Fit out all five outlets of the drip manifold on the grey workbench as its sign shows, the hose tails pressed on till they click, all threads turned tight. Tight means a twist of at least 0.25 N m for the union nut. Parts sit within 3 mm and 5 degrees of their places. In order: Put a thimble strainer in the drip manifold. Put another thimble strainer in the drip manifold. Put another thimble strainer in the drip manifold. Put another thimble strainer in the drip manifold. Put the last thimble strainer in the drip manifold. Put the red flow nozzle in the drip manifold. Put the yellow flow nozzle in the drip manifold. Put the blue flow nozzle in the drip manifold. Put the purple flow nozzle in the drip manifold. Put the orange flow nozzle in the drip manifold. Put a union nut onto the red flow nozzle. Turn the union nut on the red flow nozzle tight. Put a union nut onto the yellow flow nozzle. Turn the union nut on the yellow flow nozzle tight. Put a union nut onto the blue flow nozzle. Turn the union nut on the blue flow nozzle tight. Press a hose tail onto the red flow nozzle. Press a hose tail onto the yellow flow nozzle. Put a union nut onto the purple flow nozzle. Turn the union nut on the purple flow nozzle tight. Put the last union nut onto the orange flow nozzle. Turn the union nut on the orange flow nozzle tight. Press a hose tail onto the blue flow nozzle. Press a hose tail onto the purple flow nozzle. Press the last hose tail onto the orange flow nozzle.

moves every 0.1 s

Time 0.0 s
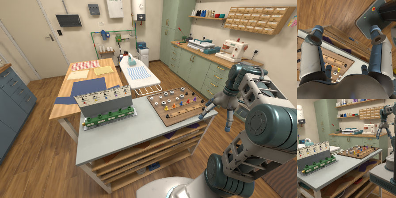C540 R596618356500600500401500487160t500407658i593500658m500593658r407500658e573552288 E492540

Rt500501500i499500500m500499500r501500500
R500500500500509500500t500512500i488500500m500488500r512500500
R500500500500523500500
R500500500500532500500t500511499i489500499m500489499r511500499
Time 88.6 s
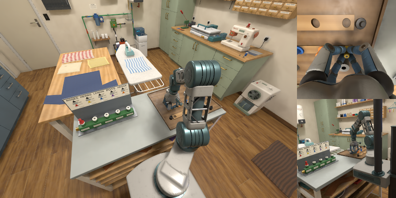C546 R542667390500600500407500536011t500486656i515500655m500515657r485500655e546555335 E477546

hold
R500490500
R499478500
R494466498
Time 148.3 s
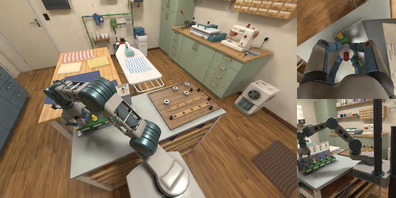C546 R391652348500600500577500563037t500471657i528500657m500527657r472500657e456567321 E477546

R501499500500510500500t500497500i503500500m500503500r497500500
R501500500500479500500e504502505
R500500500500456500500
R500500500500445500500i502500500m500502500r497500500
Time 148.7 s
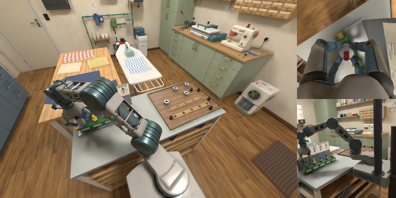C546 R391652349500600500570500571044t500468657i531500658m500530657r469500658e456568322 E477546

R500500499500442500500i502500500m500502500
R500500499500442500500m500502500
R500499501500442500500t500499501
R500500501500442500500i501500500m500501501
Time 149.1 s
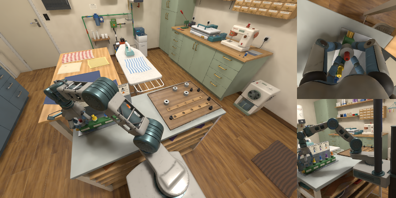C546 R391652348500600500505500600046t500468657i533500658m500532657r466500658e457568324 E477546

R500500499500442500500
R501500500500443500500m500501500
R500500500500443500500
R500500500500442499500
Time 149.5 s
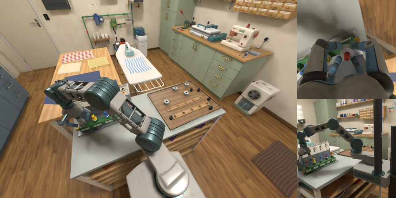C546 R391652348499600500430499571048t500467658i534500658m500533658r466500658e458569325 E477546

R500500500500442499500
R500500500500442500500
R501500500500443500500
R500499500500442500500
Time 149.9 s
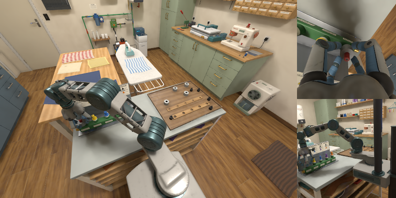C546 R392652349500600500400500495048t500467658i534500658m500534657r466500658e458571326 E477546

R500499500501442500500
R500500500501442500500e503506502
R500500500500443500500
R500500500500443500500
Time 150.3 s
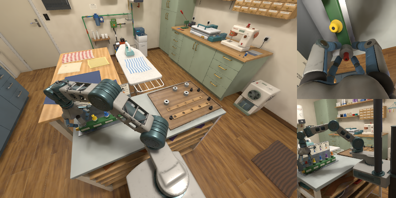C546 R391652348500600500445500417048t500467658i534500658m500534657r466500658e459573327 E477546

R500500500500442500500t500505500i494500500m500496500r505500500
R500500499500442500500
R501500501500446500500t500505500m500496500r505500500
R500500500500466500500i494500500m500496501r501500500
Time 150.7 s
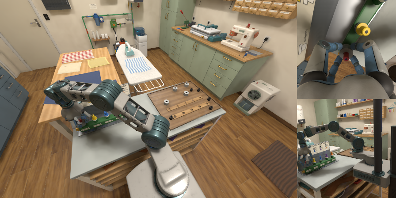C546 R391652349500600500523500403040t500471658i529500658m500530657r469500658e460574327 E477546

R500500499t500500499i494500500m500496501
Rm500495500
Rt500502499i497500499m500498499r503500499
Rt500509498i490500495m500490496r512500496
Rt500514495i481500490m500482491r520500491
Rt500516493i476500487m500477488r525500488
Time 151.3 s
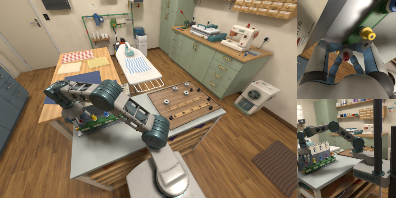C546 R391652348500600500533500406035t500473657i525500658m500527657r471500657e459574327 E477546

Rt500511496i483500492m500484493r517500493
R500499500500504500500t500513494i480500490m500481491r520500491
R500499500500523500500t500511496i482500492m500483493r518500493
R500499500500544500500i483500492m500484493r516500493
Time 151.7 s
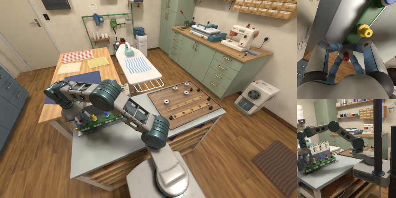C546 R392652348500600500512500401035t500473657i525500657m500527657r471500657e459574327 E477546

R500499500500555500500i482500492r518500493
R500500500500558500500t500513495i480500490m500481491r520500491
R500500500500558500500t500514494i478500489m500479490r522500490
R500499501500558500500t500515493i477500488m500478489r523500489e500499500
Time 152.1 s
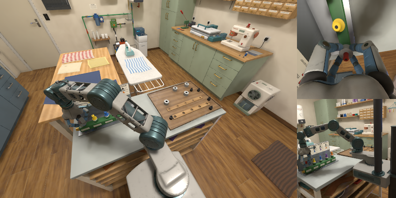C546 R391652348500600500435500424035t500473657i525500657m500527657r471500657e459572326 E477546

R500499501500558500500
R500499501500558501500t500515494
R501499501500558501500
R501499501500558500500
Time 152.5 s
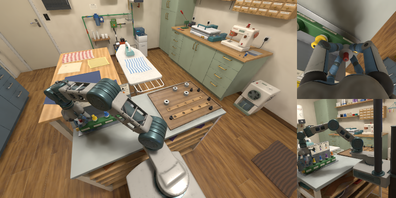C546 R391652348499600501400499496035t500473657i525500657m500527657r471500657e459571326 E477546

R501499501499558500500
R501499501499558500500
R502499501500558500500
R502499501500558500500
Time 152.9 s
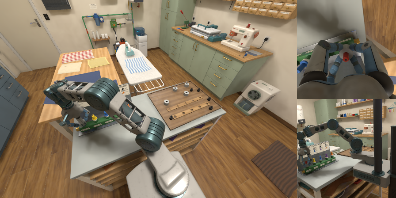C546 R391652348500600500430499571035t500473657i525500657m500527657r471500657e458570325 E477546

R502499501500558500500
R503499501499558500500
R503499501500558500500e500499499
R503499500500558500500
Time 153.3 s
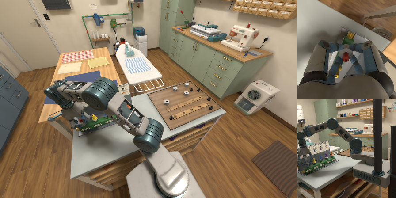C546 R391652348499600500495500600035t500473657i525500657m500527657r472500657e457569324 E477546

R503499500500558500500
R503499500499558500500t500511496i482500492m500483492r517500493
R503499499499558500500t500504499i494500498m500494498r506500498
R503499499500554500500t500499500i501500500m500501500r499500500
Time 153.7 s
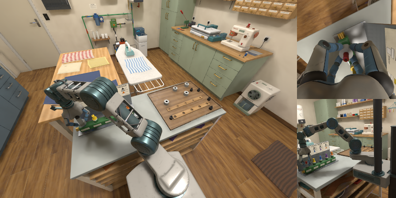C546 R391652349499600500578501563036t500472658i526500658m500527657r471500657e456567322 E477546

R502500499500534499500t500497500i503500500m500503500r497500500
R502500499500509499500t500495500i505500500m500505500r495500500
R502500500500479500500t500495500i507500499m500506500r495500500
R501500500500456500500i506500499r498500500
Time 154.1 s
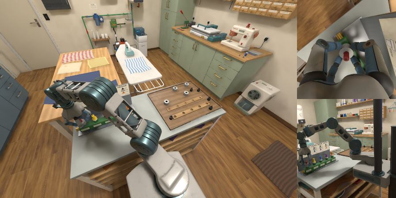C546 R391652349499600500582500557045t500467658i531500658m500532658r467500657e456567322 E477546

R500500500500445500500t500499500i503500499m500502500
R500500500500442500500
R500500500500442500500i499500500
R500500500500442500500
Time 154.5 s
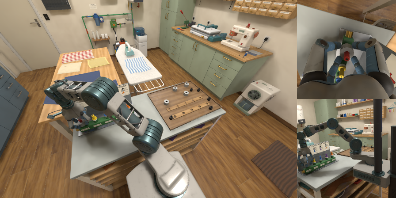C546 R391652349499600500505500600049t500466658i534500657m500534658r466500657e457568323 E477546

R500500500500442500500
R500499500501442500500
R501500500501442500500
R500500500500443500500e502506505
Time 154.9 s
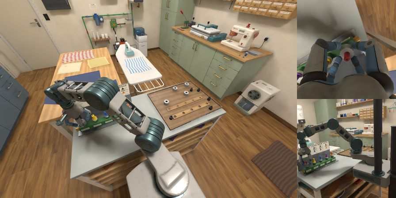C546 R391652349499600500429499571049t500466658i534500657m500534658r466500657e458569324 E477546

R500500500500443499500
R501500500500442499500
R500500499500442500500
R500500500500442500500
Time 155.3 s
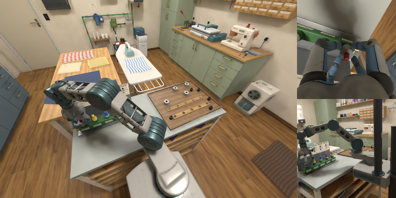C546 R391652348500600500400500506049t500466658i534500657m500534658r466500657e458571326 E477546

R500500501500443500500
R500500500500442500500
R500500499501442500500
R500499500501442500500
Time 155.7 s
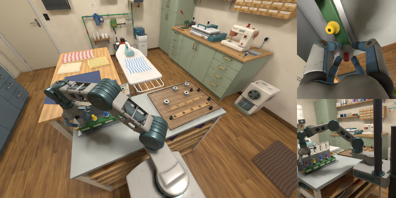C546 R391652348500600500437500423049t500466658i534500657m500534658r466500657e459572326 E477546

R500499500500443500500
R500500500500443500500t500505500i496500500m500495500r505500500
R500500500500442500500
R500500500500446500500t500505500i496500500m500495500r505500500e502506503
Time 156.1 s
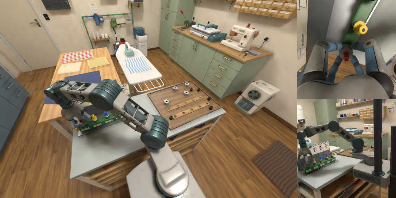C546 R391652348500600500514500401041t500470658i531500657m500530658r470500658e459573327 E477546

R500500500500466500500t500505500i496500500m500495500r505500500
Rt500501500i496500500m500495500r500500499
Ri496500500m500499499r500500499
Rt500504498i497500499m500495498r506500498
Rt500511496i490500496m500487495r515500495
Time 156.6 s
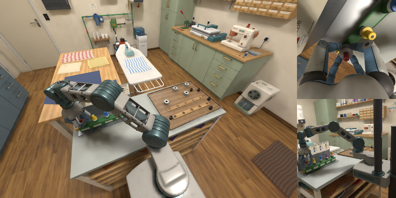C546 R391652348500600500533500406038t500471658i528500658m500529658r470500657e460574328 E477546

Rt500514495i485500493m500482493r520500493
Ri485500493r518500493
R501500500500512500500t500514494i482500492m500480491r521500491
R501500500500534500500t500516493i480500490m500477489r523500489
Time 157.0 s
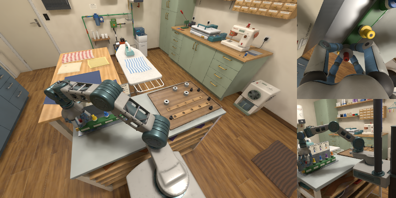C546 R391652348500600500521500402036t500473657i527500657m500527658r471500657e460574328 E477546

R501500500500551500500t500512495i486500494m500483493r517500493
R501500500500557500500t500513495i484500493m500481492r520500492
R500500500500558500500t500515494i482500491m500478490r522500490
R500500500500558500500t500516493i479500490m500476489r524500489
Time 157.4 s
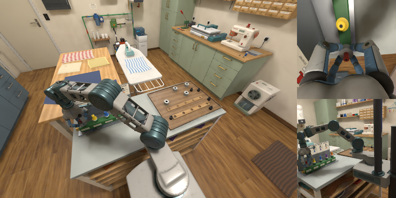C546 R391652348499600500444500417036t500473657i527500657m500527658r472500657e459572327 E477546

R501500500500558500500
R501500500499558500500
R501500501499558500500
R501499501499558500500e499500501
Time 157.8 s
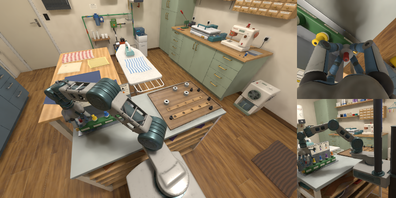C546 R391652348499600500401499486036t500473657i527500657m500528658r472500657e459571326 E477546

R501500501500558499500
R501500501500557500500
R501500500500558500500
R502500500499558500500
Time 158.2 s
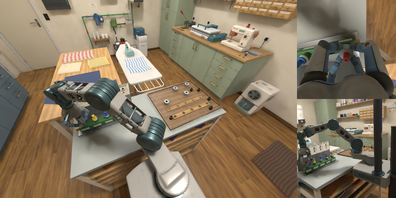C546 R391652348500600501423499564036t500473657i527500657m500528658r472500657e458570325 E477546

R502500501499558500500
R502499500499558500500
R502500500500558500500
R502500500500558500500
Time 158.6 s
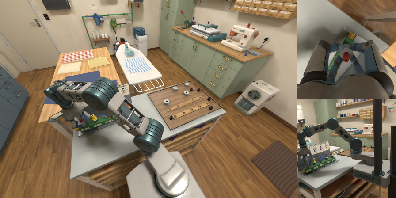C546 R391652348500600500485500599036t500473657i527500657m500527658r472500657e457569324 E477546

R502500500500558500500
R502500500499557500500
R502500500499557500500t500508497i489500495m500488495r512500495e500498500
R502500500500558500500t500501500i501500500m500501500r501500500
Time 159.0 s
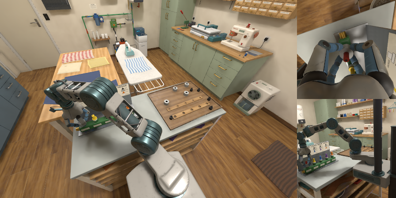C546 R391653349500600500571500571036t500472657i527500657m500527658r472500657e456568323 E477546

R502500500500545500500t500498500i502500500m500502500r498500500
R502500499500523500500t500496500i504500500m500504500r496500500
R501500500500494500500t500496500i504500500m500505500r495500500
R500499500500466500500m500504500
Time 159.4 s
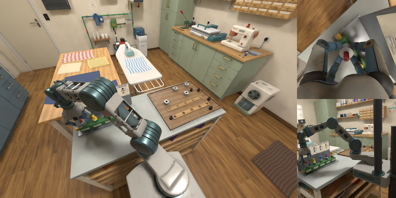C546 R392653348500600500586500551044t500468658i531500657m500531658r469500658e456567322 E477546

R500499500500449500500i501500500
R500500500500443500500i501500500
R500500500500442500500t500499500m500501500
R500500500500442500500
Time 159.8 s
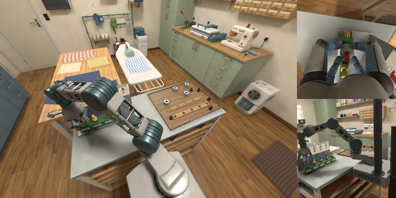C546 R392653348500600500516500599048t500467658i533500657m500533658r467500658e457568323 E477546

R500500500500442500500
R500500500500442500500
R500500500500442500500
R500500501500443500500
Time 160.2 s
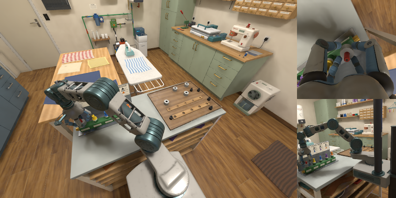C546 R391653348500600500437500578049t500466658i533500657m500534658r466500658e457569325 E477546

R500500500500443500500e503506504
R500500500500442500500
R500500500500442500500
R500500500500442500500
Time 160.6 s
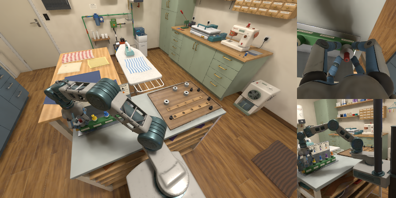C546 R391652348500600500401500516049t500466658i533500657m500534658r466500658e458571326 E477546

R500500500501442500500
R501499500501442500500
R500499500500443500500
R500500500500443500500
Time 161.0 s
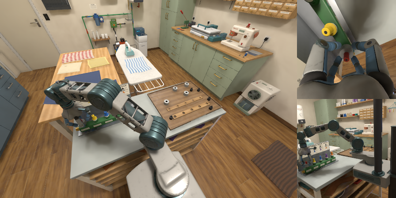C546 R391652349500600500428500430049t500466658i533500657m500534658r466500658e459572327 E477546

R500501500500442500500
R500500500500442500500
R500499500501442500500t500506500i495500500m500494500r505500500
R500500500501442500500
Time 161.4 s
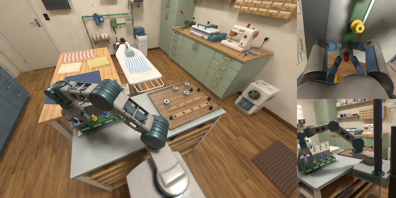C546 R391652348500600500504500400044t500469658i531500657m500532658r468500658e459573327 E477546

R501500499500455500500t500506500m500494500r505500500
R501500500500478500500t500501500i495500500m500494500r501500500
Rt500501499i495500500m500494499
Rm500499499
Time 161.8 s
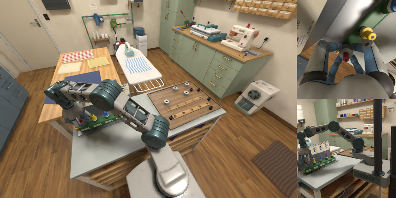C546 R392652348500600500534500406038t500470658i527500658m500527658r469500658e459573327 E477546

Rt500506498i496500499m500494498r507500498
Rt500511496i489500495m500486494r515500494
Rt500513495i484500492m500481492r519500492
Rm500482492
Rt500513495i484500492m500481492r519500492
R500499500500511500500t500515494i481500491m500478490r522500491e500504502
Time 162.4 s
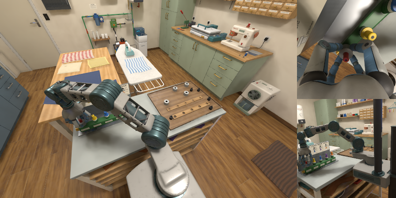C546 R392653348500600500532500405035t500472657i526500657m500526658r471500657e460573327 E477546

R500499500500532500500t500516493i479500489m500476488r524500489
R500499500500547500500
R500499500500552500500
R500499500500553500500
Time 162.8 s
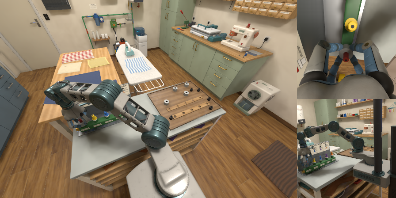C546 R392653348500600500468500405035t500473657i525500657m500526658r471500657e459574327 E477546

R500499501500553500500
R500499501500553500500
R500499501500553500500
R501499501500553500500
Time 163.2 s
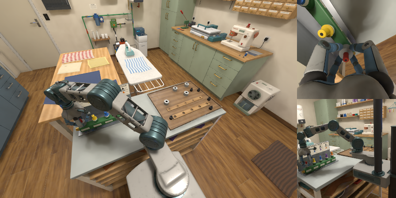C546 R391653348500600500416500445035t500473657i525500657m500526658r472500657e459572326 E477546

R501499501500553500500
R501499501500553500500
R502499501500553500500
R502499501499553500500
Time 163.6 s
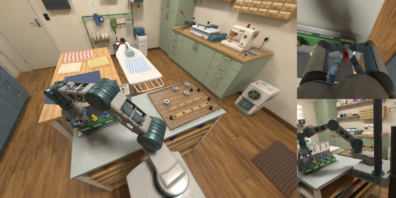C546 R391653348500600501404500527035t500473657i525500657m500526658r472500657e458571325 E477546

R502499501499553500500
R502499501500546500500
R502499501500534500500
R503499501500525500500e502501502
